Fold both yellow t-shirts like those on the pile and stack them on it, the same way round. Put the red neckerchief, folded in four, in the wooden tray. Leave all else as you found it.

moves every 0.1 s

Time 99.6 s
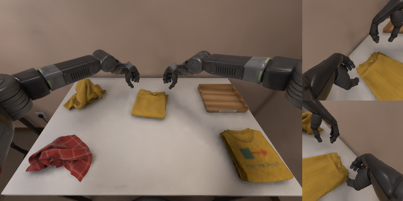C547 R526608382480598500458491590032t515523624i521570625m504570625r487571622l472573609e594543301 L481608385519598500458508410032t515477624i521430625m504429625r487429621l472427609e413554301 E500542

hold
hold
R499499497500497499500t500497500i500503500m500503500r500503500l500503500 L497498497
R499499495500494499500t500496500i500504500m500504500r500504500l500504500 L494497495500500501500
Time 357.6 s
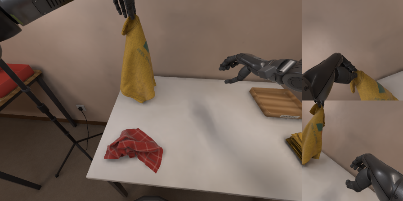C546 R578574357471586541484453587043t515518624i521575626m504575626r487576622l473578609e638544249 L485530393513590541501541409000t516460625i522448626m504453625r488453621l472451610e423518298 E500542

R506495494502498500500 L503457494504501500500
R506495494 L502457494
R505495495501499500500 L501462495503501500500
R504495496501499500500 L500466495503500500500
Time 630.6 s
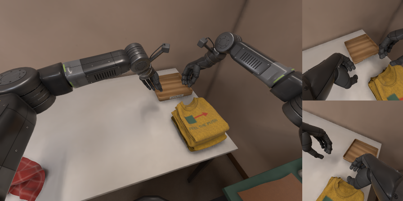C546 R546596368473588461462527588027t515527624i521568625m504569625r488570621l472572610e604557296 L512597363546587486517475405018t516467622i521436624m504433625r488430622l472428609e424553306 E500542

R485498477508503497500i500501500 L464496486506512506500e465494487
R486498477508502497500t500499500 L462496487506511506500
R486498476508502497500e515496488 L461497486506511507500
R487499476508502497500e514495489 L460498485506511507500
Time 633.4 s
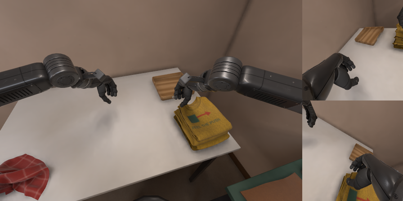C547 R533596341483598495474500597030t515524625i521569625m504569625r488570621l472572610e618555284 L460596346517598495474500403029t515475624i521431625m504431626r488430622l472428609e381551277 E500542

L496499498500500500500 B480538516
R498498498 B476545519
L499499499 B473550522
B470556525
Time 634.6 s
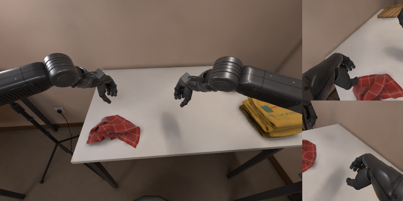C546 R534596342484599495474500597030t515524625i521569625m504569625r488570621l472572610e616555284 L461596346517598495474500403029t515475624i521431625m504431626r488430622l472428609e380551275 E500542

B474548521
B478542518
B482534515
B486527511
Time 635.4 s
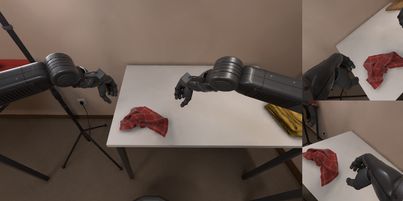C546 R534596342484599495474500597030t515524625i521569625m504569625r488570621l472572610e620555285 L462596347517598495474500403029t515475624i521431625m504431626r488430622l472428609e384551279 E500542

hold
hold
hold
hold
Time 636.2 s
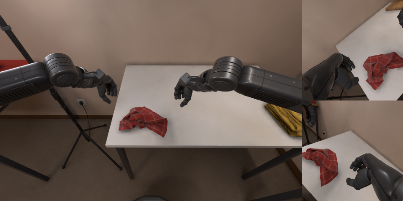C546 R534596341483599495474500597030t515524625i521569625m504569625r488570621l472572610e619555285 L461596346517598495474500403029t515475624i521431625m504431626r488430622l472428609e383551278 E500542

R491510490501499499500t500501500
R489514488501499498500
R486518487501499497500
R485521486
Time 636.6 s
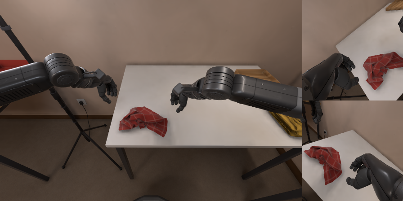C546 R529602337486599496473500596028t515526625i521568625m504568625r488568621l472570610e617558287 L461596346517598495474500403029t515475624i521431625m504431626r488430622l472428609e383551278 E500542

R486522487500499498500
R487523487500498498500
R487523488501498497500
R488524489501499497500
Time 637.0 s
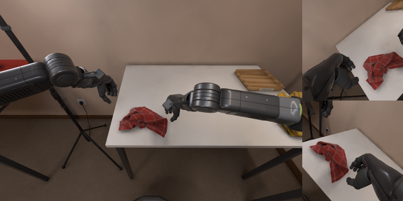C546 R524611333489599496471500596028t515526625i521568625m504568625r488568621l472570610e613563289 L461596346517598495474500403029t515475624i521431625m504431626r488430622l472428609e383551278 E500542

R489525490501499497500e490511507
R491525491501499498500e491511505
R492525492501499498500
R492526493501498497500
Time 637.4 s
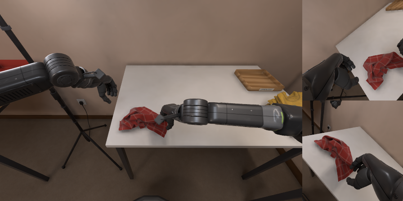C546 R520622329493600497470500595028t515526625i521568625m504568625r488568621l472570610e609568292 L461596346517598495474500403029t515475624i521431625m504431626r488430622l472428609e383551278 E500542

R493526495502498496500
R494527496502499496500
R496525497
R498522497500499499500
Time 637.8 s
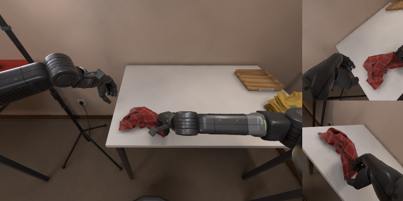C546 R517633328498600499468500595028t515526625i521568625m504568625r488568621l472570610e605575293 L461596346517598495474500403029t515475624i521431625m504431626r488430622l472428609e383551278 E500542

R500516499e498506500
R501511500
R501506499
hold
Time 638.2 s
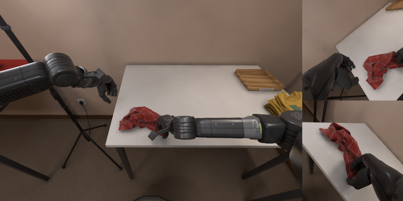C546 R517638328498600499467500594028t515526625i521568625m504568625r488568621l472570610e604577293 L461596346517598495474500403029t515475624i521431625m504431626r488430622l472428609e383550278 E500542

hold
Rt500503500i500497500m500498500r500498500l500497500
Rt500505500i500495500m500495500r500496500l500495500
R501501499t500506500i500495500r500496500l500495500
Rt500506500i500495500m500495500r500496500l500494500
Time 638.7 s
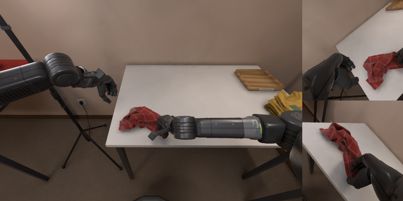C546 R517638328498600499467500594022t515527625i521564625m504564625r488565621l472566610e604577293 L461596347517598495474500403029t515475624i521431625m504431626r488430622l472428609e383551278 E500542

Rt500507499i500495500m500495500r500496500l500494500
Rt500507499i500495500m500495500r500496500l500494500
Rt500507499i500494500m500495500r500496500l500494500
Rt500505500i500495500m500495500r500496500l500494500
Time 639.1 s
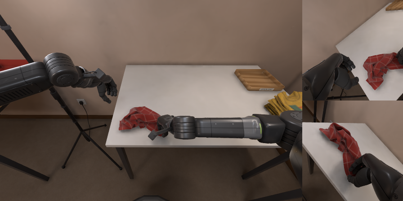C546 R517638328498600499467500594009t515534624i521558626m504558625r488560621l472559610e604576293 L461596346517598495474500403029t515475624i521431625m504431626r488430622l472428609e383550278 E500542

Rt500504500i500495500m500495500r500496500l500494499
Rt500504500i500494500m500495500r500496500l500494499
Rt500505500i500494500m500495500r500496500l500494500
Rt500506500i500494499m500495500r500496500
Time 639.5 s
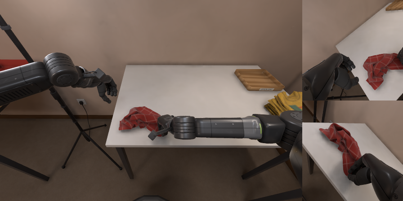C546 R517638328498600499467500594000t515538625i521552626m504552625r488555621l472552609e604577293 L461596346517598495474500403029t515475624i521431625m504431626r488430622l472428609e383550278 E500542

Rt500506500i500495498m500495500r500496500
Rt500507499m500496500r500495500
Rt500508499r500495500
Rt501511496i499494498m500498499r500495500
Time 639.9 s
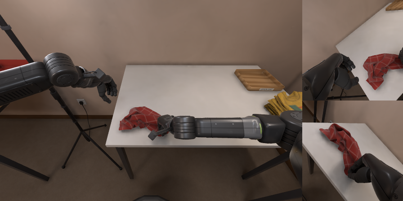C546 R517638328498600499467500594000t515540626i522550625m504548626r487550622l472549610e604576293 L461596347517598495474500403029t515475624i521431625m504431626r488430622l472428609e383550278 E500542

Rt503526488i498486494m501494496
Rt505539477i497477489m501490494
Rt506539475i495475487m501490494
R501501499t506534478i494477488
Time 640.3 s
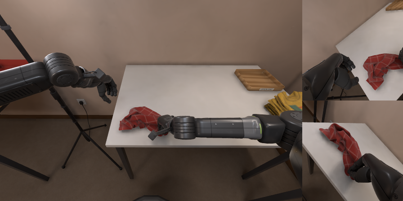C546 R517638328498600499467500594000t516548623i523551626m506546624r488547621l472549610e604577293 L461596346517598495474500403029t515475624i521431625m504431626r488430622l472428609e383550278 E500542

hold
hold
hold
Rt506533479
R501501500
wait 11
R501498500
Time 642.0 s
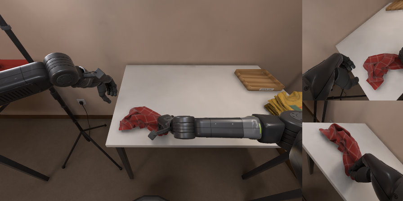C546 R517638328498600499467500594000t514550622i522550626m504546624r488547621l472549610e604577293 L461596346517598495474500403029t515475624i521431625m504431626r488430622l472428609e383550278 E500542

R501494500
R501488500
R500483500
R499480500501500500500
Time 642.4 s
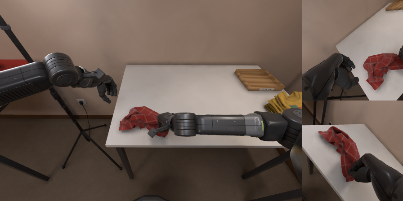C546 R517634328498600499467500594000t514550622i523550626m504546624r488547621l472549610e604575293 L461596346517598495474500403029t515475624i521431625m504431626r488430622l472428609e383550278 E500542

R498478501
R498477503502501501500
R498477504503502502500t501493503i498500500m500505502r500504500l500504500e500488503
R498478505504502503500
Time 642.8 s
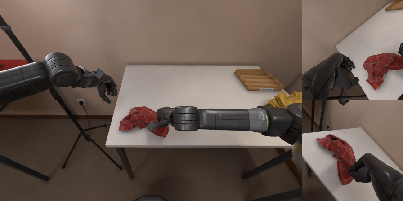C546 R516625330496600503469496595000t515548623i522553626m504546624r488548621l472551609e604571295 L461596346517598495474500403029t515475624i521431625m504431626r488430622l472428609e383551278 E500542

R497479506504501503500
R496482506503501503500t500500499i500495498m499503501
R496483506503501502500m499503501
R497487505503501502500t500500498
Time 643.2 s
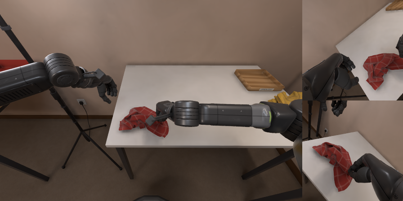C546 R514618333493600507470492595000t515548623i523553626m504547624r488551621l472553610e604569295 L461596346517598495474500403029t515475624i521431625m504431626r488430622l472428609e383551278 E500542

R498490503t500500499
Rt499497500i499497500m499504502
Rt499498500
hold
Rt499498500
Ri500498499m499505502
R501500499t499495501i501500501m498507503r500502500l500502500
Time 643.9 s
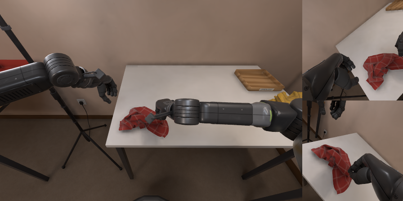C546 R514616334492599508471490595000t514547621i523553626m504546623r487551621l472553610e604568296 L461596346517598495474500403029t515475624i521431625m504431626r488430622l472428609e383551278 E500542

R503501497499500500500t499486502i501509502m498514504r500510501l498509501
R505503494498500499500t499476502i501517502m498522504r500517501l499515500
R506505491497501499500t499477501i501518500m499516501r500517500l500516500
R507508490496501498500t500485500i500516499m500511499r500512500l501511499
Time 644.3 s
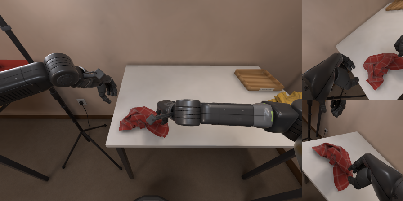C546 R515618332493600506471492595024t513527623i524565629m501566627r487566622l471567610e605568295 L461596346517598495474500403029t515475624i521431625m504431626r488430622l472428609e383551278 E500542

R507511489495501498500i498509498m500507499r500505499l501507499
R507512489495500498500t501499500i498503498r500503500
R507512490494500498500t501500501m501502500
R506512491494500498500t501501501i499499499
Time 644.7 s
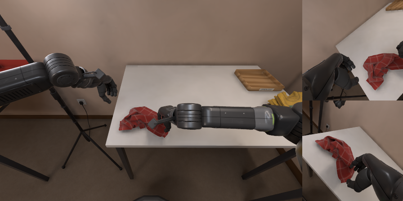C546 R518623328496600499472500596037t514521623i522573626m502572626r487572622l472574609e606570294 L461596346517598495474500403029t515475624i521431625m504431626r488430622l472428609e383551278 E500542

R505513492494501498500m502500500e499500500
R504514494495501498500m501500499
R502513496496501498500i499499500m501499499
R502515496t501501500
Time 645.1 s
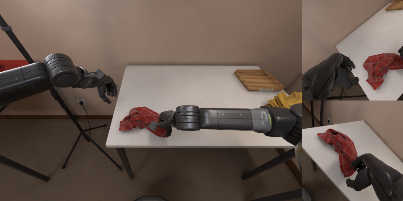C546 R519628326498600492473507596036t514521624i521572626m503572626r487572622l472574609e606571294 L461596347517598495474500403029t515475624i521431625m504431626r488430622l472428609e383551278 E500542

R502515497499501499500
R502515497499501500500
R501514497
R501511498
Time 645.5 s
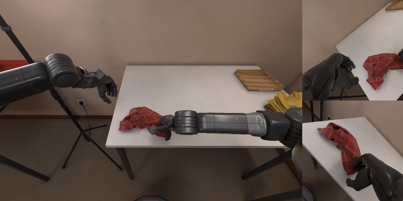C546 R520634324499599490474510596035t515522624i521571626m504571625r487572622l472574609e605574293 L461596347517598495474500403029t515475624i521431625m504431626r488430622l472428609e383551278 E500542

R501509499
R500505500500500500500
hold
hold
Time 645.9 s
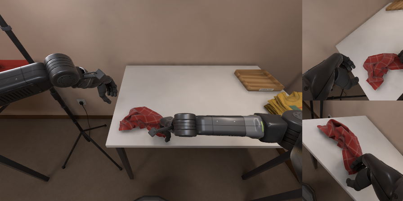C546 R520638324499599489474510596034t515522624i521571626m504571625r487572622l472574609e605576293 L461596347517598495474500403029t515475624i521431625m504431626r488430622l472428609e383551278 E500542

hold
R501499497
R502499494i501500499m501501500
R502499492501500500500
R503500490502501501500
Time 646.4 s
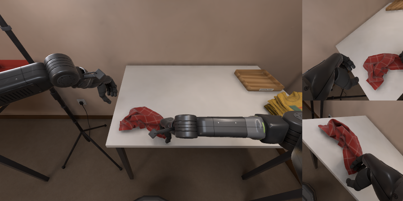C546 R520638323499599490474510596034t515522624i521571625m504571625r487572622l472574609e606576292 L461596347517598495474500403029t515475624i521431625m504431626r488430622l472428609e383551278 E500542

R503500489502500501500
R503500488502500501500
R503500489503500500500m499500500e504501497
R503500489505500501500e505502496
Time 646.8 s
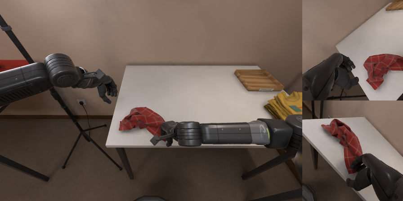C546 R521638319498600493474506596035t515522624i521571625m504572625r487572622l472574609e607578290 L461596347517598495474500403029t515475624i521431625m504431626r488430622l472428609e383551278 E500542

R502501491507500502500
R502502491509500503500
R502502492511500503500
R502502492511500503500
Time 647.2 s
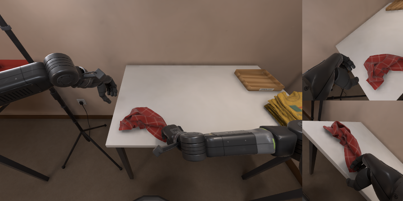C546 R522638316495600503474495596035t515522624i522571625m504572625r487572622l472574609e610580287 L461596346517598495474500403029t515475624i521431625m504431626r488430622l472428609e383551278 E500542

R502502493511500503500i500500501
R502503493511500503500
R502503493512500503500
R502503493512500503500m501499501
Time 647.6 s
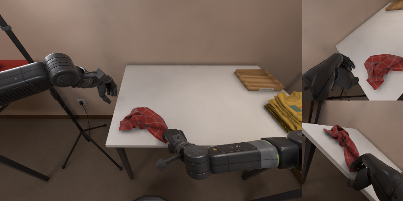C546 R522639314491597521475477594035t515522624i521571626m504572625r487572622l472574609e612586282 L461596347517598495474500403029t515475624i521431625m504431626r488430622l472428609e383551278 E500542

R502502493511500503500e503510491
R501502493511500503500e502510491
R501503494511500503500e502511490
R502503494511500503500e502512488
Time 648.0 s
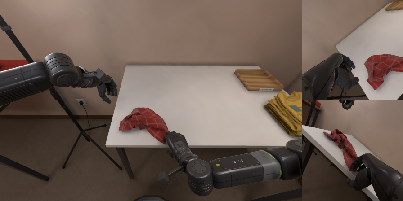C546 R522640312487593534476463590034t515522624i521571626m505572626r487572622l472574609e613590278 L461596347517598495474500403029t515475624i521431625m504431626r488430622l472428609e383550278 E500542

R502503494511500503500m500499499e502511489
R502503494511500503500e501511490
R502503496510500503500m499499499e500509491
R501503496509500502500
